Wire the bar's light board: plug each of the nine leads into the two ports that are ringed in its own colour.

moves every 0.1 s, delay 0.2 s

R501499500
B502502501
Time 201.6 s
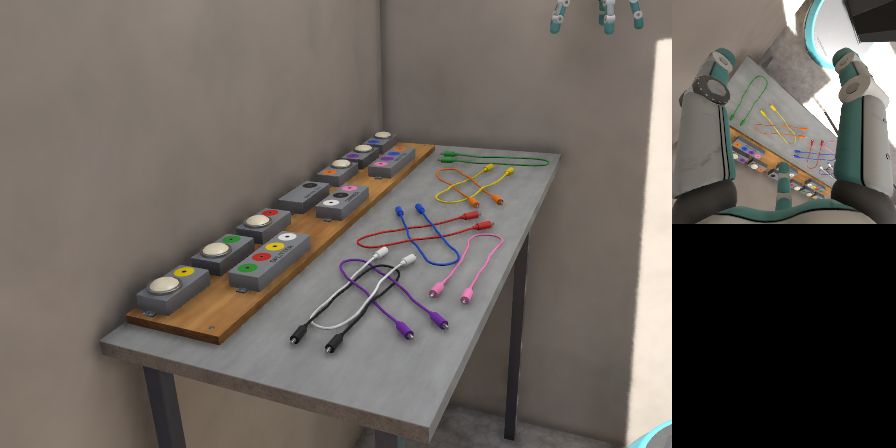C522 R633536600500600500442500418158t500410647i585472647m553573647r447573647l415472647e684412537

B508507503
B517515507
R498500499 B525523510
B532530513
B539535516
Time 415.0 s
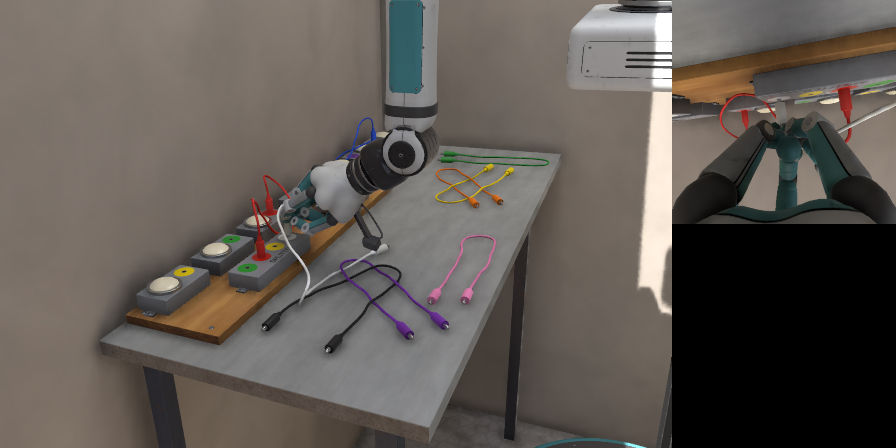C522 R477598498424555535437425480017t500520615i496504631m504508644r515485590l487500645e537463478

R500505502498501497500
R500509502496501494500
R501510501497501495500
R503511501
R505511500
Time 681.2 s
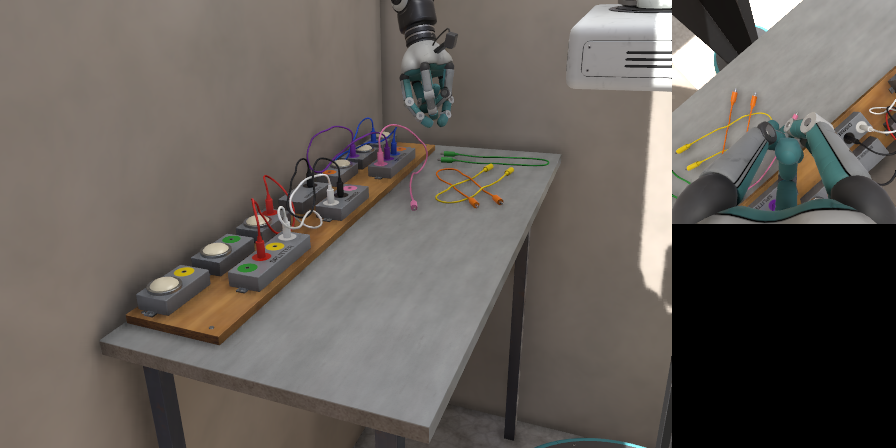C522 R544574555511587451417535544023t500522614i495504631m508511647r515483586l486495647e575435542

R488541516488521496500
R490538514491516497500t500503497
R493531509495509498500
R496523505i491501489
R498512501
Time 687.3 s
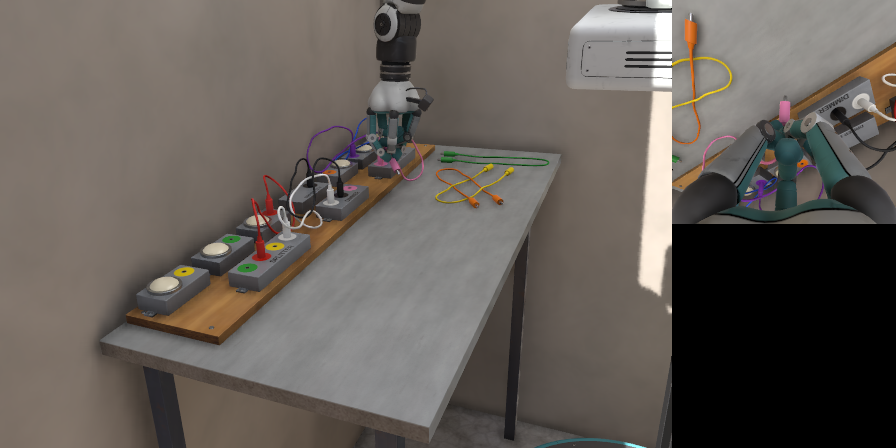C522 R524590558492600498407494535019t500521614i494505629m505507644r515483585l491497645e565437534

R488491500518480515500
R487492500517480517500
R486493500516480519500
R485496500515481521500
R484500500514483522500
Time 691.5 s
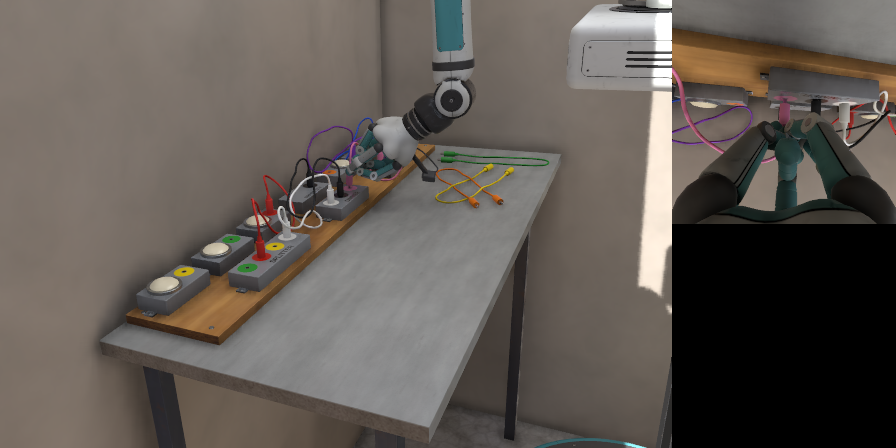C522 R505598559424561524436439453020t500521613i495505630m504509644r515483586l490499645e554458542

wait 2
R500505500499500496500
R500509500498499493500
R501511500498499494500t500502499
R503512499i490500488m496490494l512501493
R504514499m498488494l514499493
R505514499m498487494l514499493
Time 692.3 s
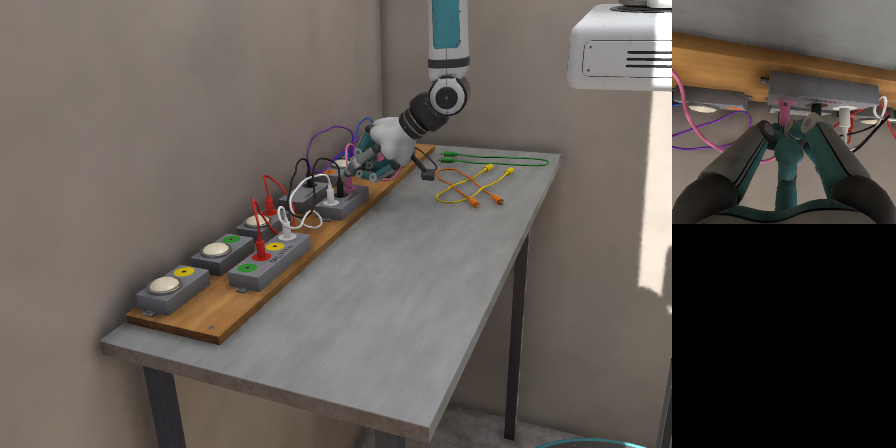C522 R504599559427565522434442453022t500521614i495505629m501513644r515483585l487502645e554457542

R504513499t500502497
hold
hold
R497500500
R495493500
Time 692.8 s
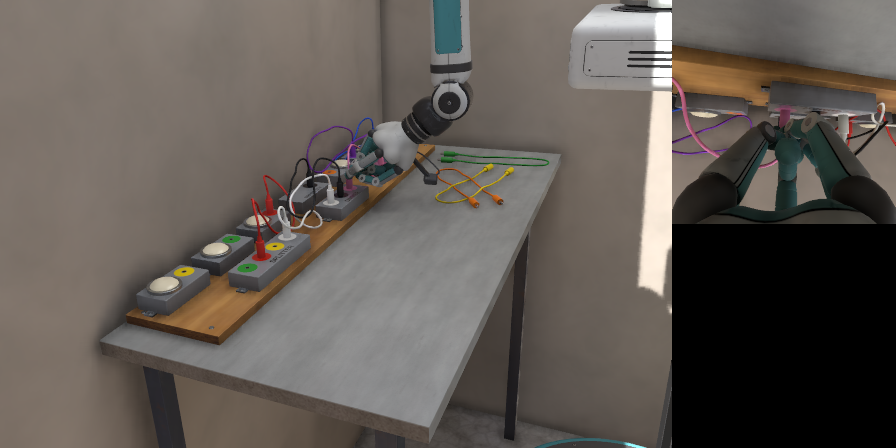C522 R506601559427564522434441453024t500521613i495504630m499516644r515483586l485505645e554459543

R495494500
R498497500t500503499m494492495l511504494
Rm492495495l508507494
hold
Rt500504494i491500491m504506500l494498500
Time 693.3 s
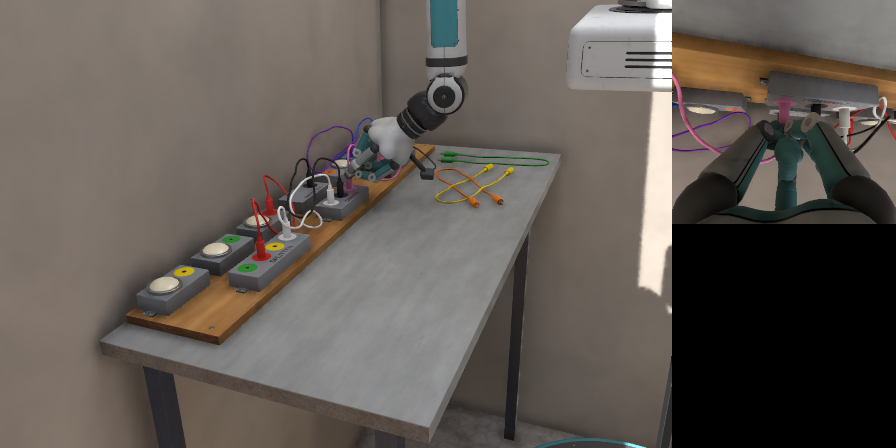C522 R504599559428566522433442454019t500521614i495505629m504508644r515483585l490497645e555456541

Rm505506500l492497500
Rt500503494m506506500l492497500
Rm504504500l494497500
Rm501500502l500499501
Rt500504496m498497502l504501502
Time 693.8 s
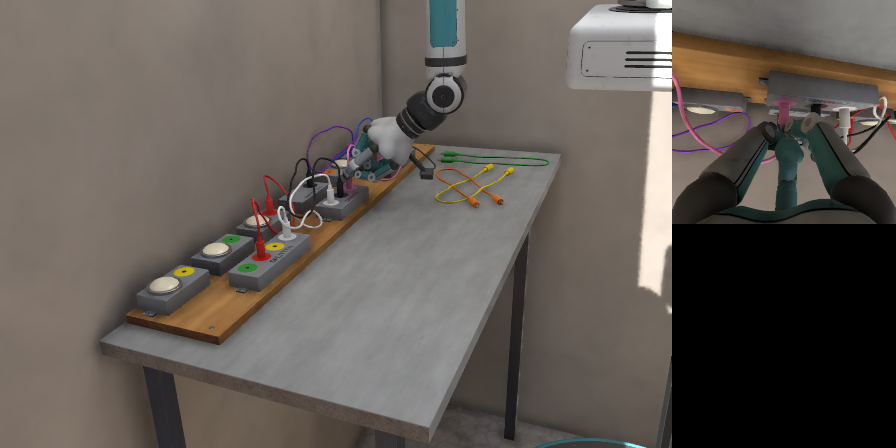C522 R504599559428566522433442454024t500522613i495505630m509514643r516483586l483495644e554456541

Rm498496501l506502501
Rm499497501l504501501
Rm500499501
hold
hold
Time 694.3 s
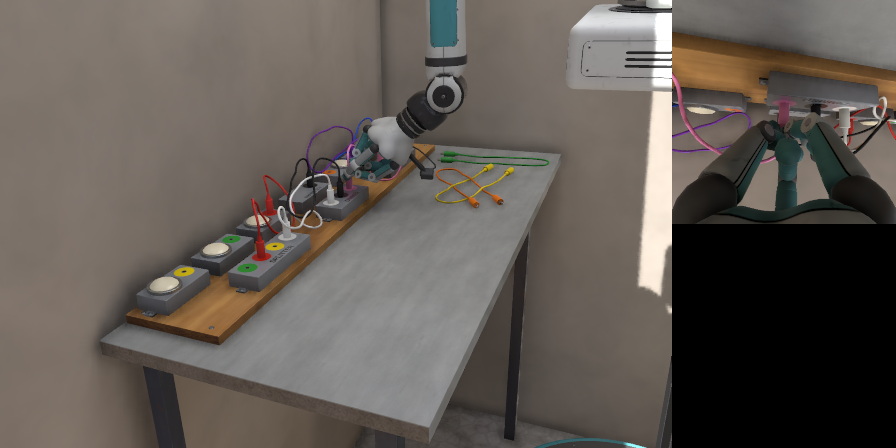C522 R504599559428566522433442454023t500522615i495505630m508512646r516483585l486496647e554456541

Rt500503494
hold
R503497500
R511488500500502500500
R521478501499503499500t500504496
R536473505498505498500
R548474510498507496500
R554481516498502492500t500504495
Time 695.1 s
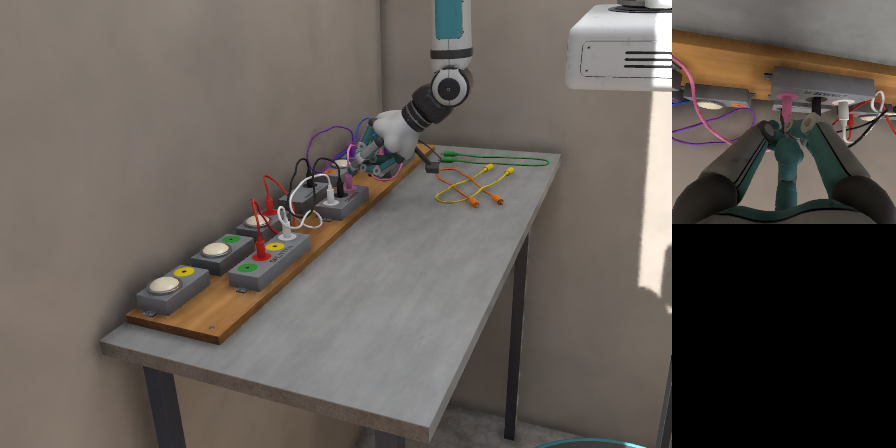C522 R508595559429567523431443456023t500521613i495505630m508512646r516483585l487496647e558451541

R553488519498494487500
R550494520499486482500t500503494
R545497519502480479500
R537499516505476478500
R531500514507476478500t500504495
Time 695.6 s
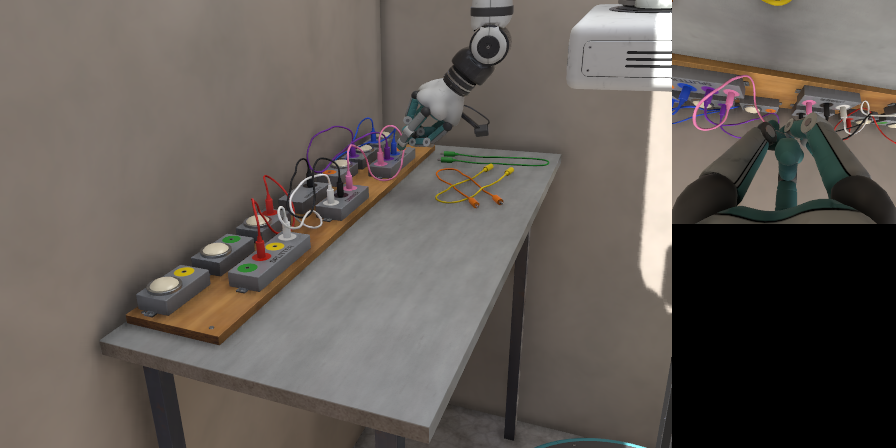C522 R534586566442579518424455454023t500522613i495505630m508512646r515483586l487496647e578436546

R527502512508476478500t500504496
R524502511509477479500t500504496
R518502509508481484500
R513501506506486488500
R511501505505489490500
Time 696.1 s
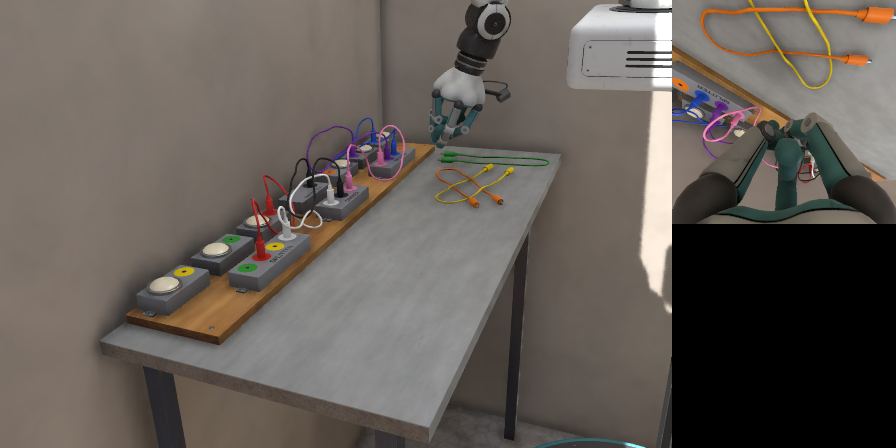C522 R552587573470595510440490421023t500521614i495505630m508512646r516483585l487496647e586430544

R511501504505490490500t500503494
R510502504504491492500
R507501503504493494500
R506501502503494495500t500504495
R506500501502495495500t500504496
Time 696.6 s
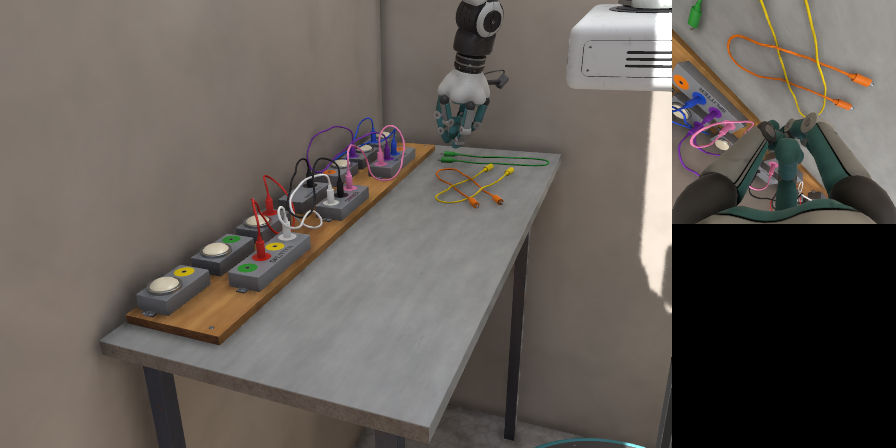C522 R558589576486598515458507409023t500521613i495505630m508512646r515483585l487496647e584430543

R507500502502495495500t500504496
R506500502502495495500
R506500502502495495500
R506500502502495495500
R506500502502495495500t500503494
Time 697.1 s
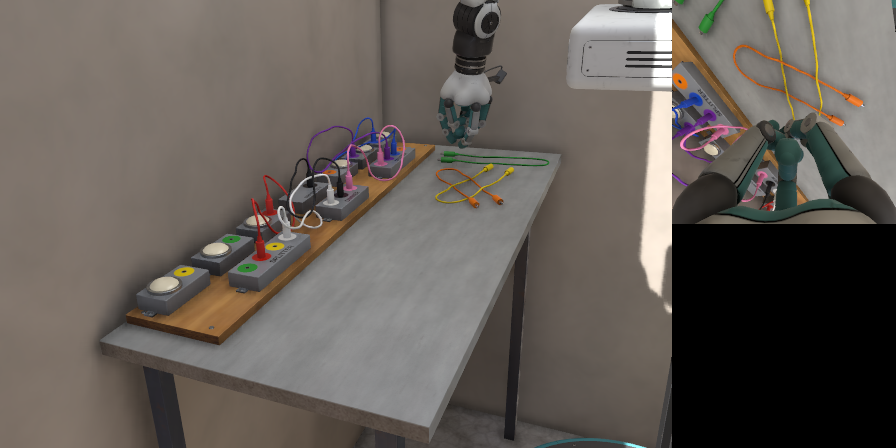C522 R561589578493598518469515406023t500522614i495505630m508512646r516483585l487496647e583430542

R512502504504490491500
R520504508508482485500
R528507513511478481500t500504495
R534510517511479480500t500504496
R537514518508487484500t500504496
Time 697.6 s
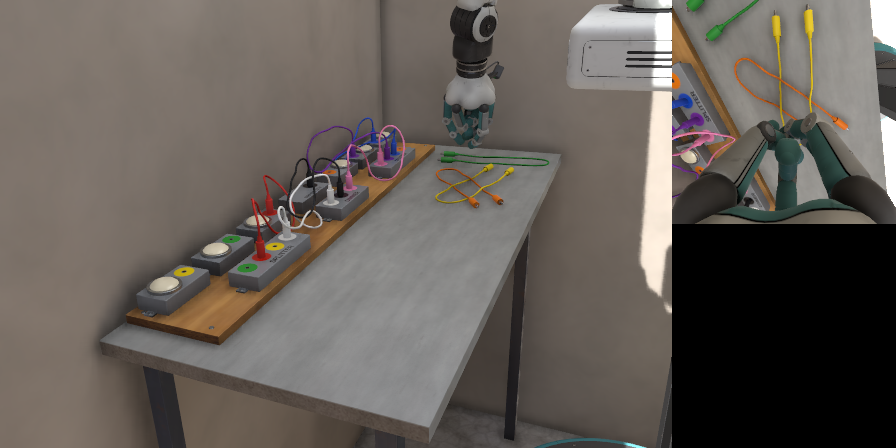C522 R567590580505597525489525404023t500521612i495505630m508512646r516483585l487496647e581432543

R538517518503498491500
R531518515500505496500
R522517510500506498500
R511512505500503499500t500503495
R504504501t500503494
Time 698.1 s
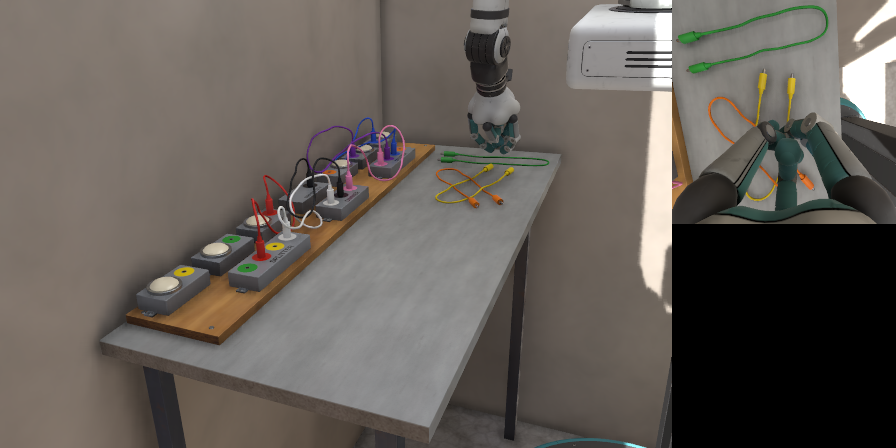C522 R585598590521591536512534407023t500522613i495505630m508512646r515483585l487496647e581441553

Rt500503495
R501499499500501500500
Rt500504496
Rt500504496
hold
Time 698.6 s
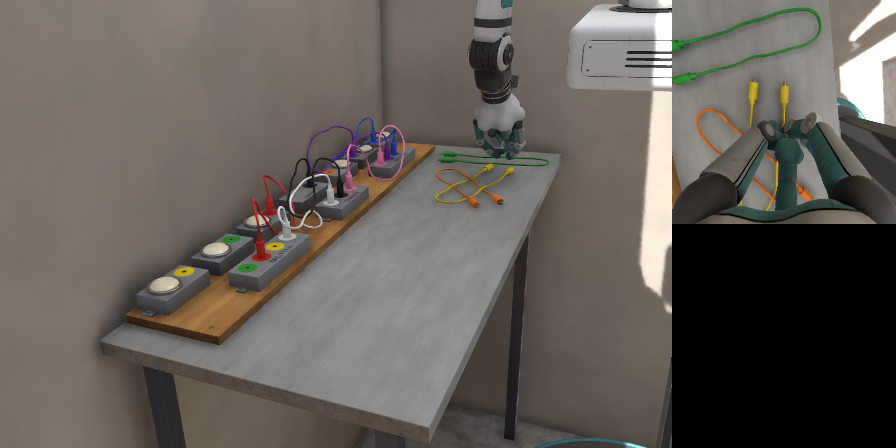C522 R588601591523591535509534406023t500521613i495505630m508512646r516483585l487496647e582444556

hold
R501499498
Rt500503495
Rt500503494
Rt500503495
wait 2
Rt500504496
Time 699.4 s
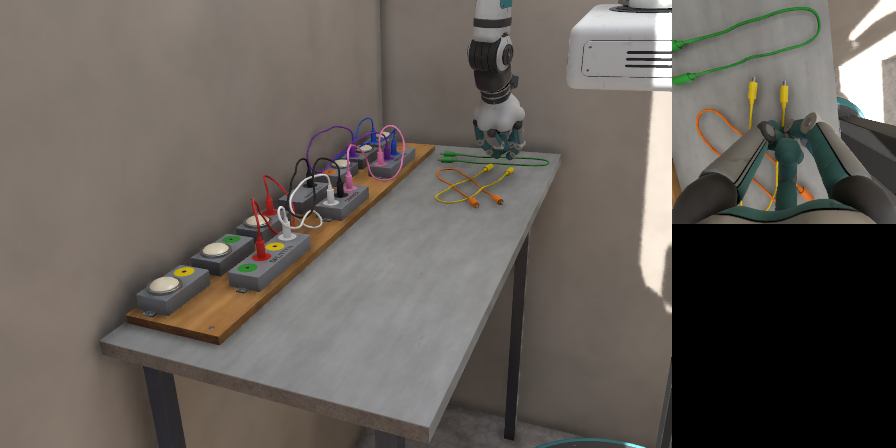C522 R588601591524591535509534406023t500521613i494505629m508512646r516483585l487496647e581444556

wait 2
R501500500
R503502502t500503495
R506506507t500503494
R509510511t500503495
R511513514
R510514513500501500500
R508514511500502500500t500504496
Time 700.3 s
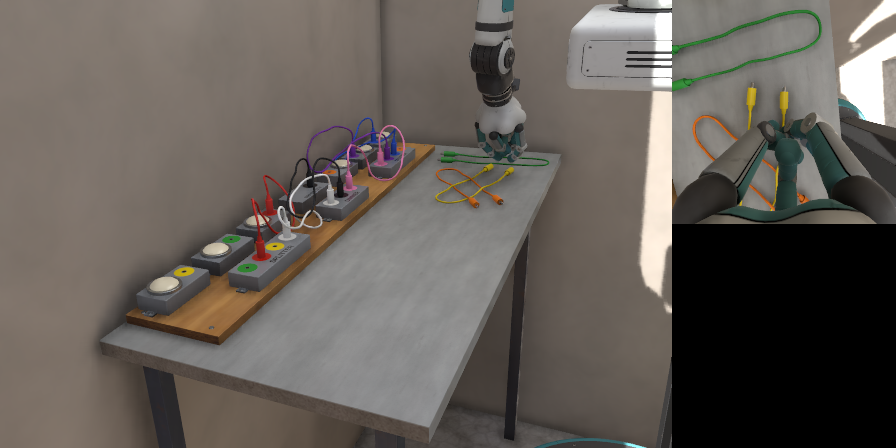C522 R590604594524591535509534406023t500521613i495505630m508512646r516483585l487496647e583446558

R506514508500502500500
R504512504
R502510500
R501508499t500503495
R501506499t500503494
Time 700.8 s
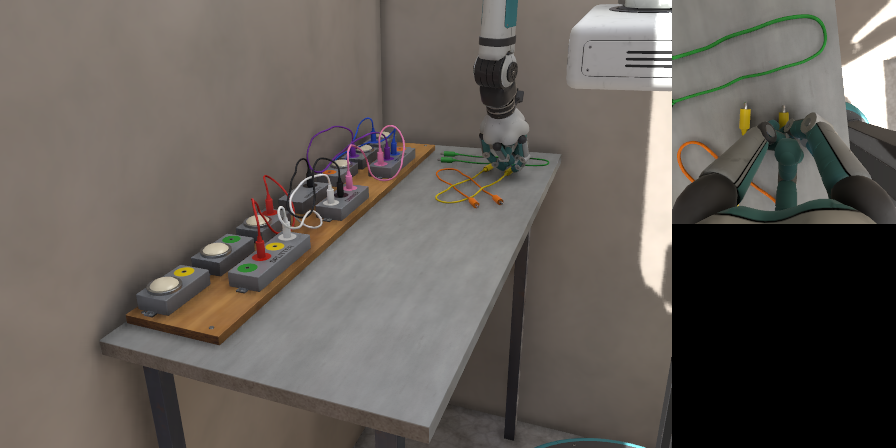C522 R594612599524591534507533406023t500522613i495505630m508512646r515483585l487496647e585454564

R501504499t500503495l498501501
R501504500m499502502l497502502
Rm498504503l495504502
Rt500504496m496505503l493506503
Rt500502499m491496498l508509497
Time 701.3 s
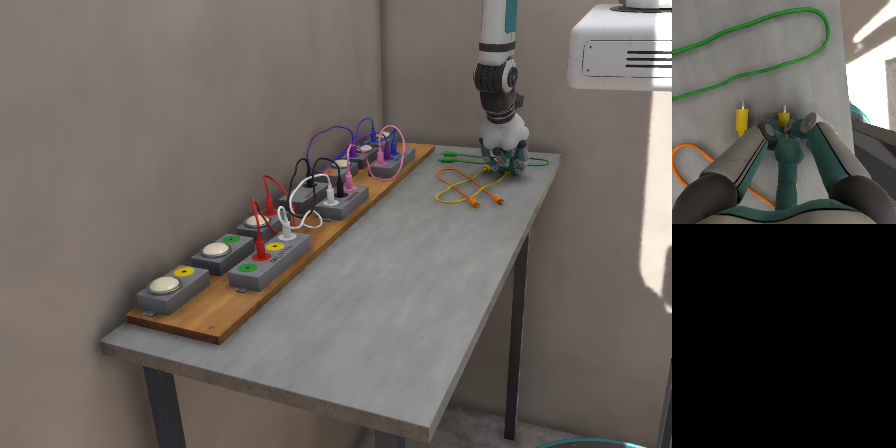C522 R594614599524591534507534406022t500521613i495505630m509510646r516483585l488494646e584456565

Rt500502499i490500489m487488489l515510489
Rm488489489l514509489
Rt500502497m488490490l512509490
Ri490501489m488492492l511510492
hold
